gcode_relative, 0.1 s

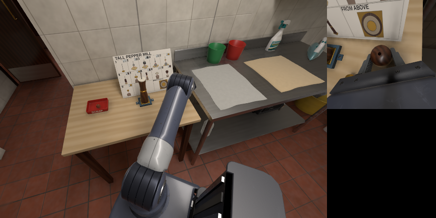R 193 -702 31, 61 -36 -71, -50 -87 0, 53. Camera -33 77 745, 23 -62 -75, -93 -35 0

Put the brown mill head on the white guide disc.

G91 G1 X1.9 Y2.4 Z15.6 A0.0 B0.0 C0.0 S43.1
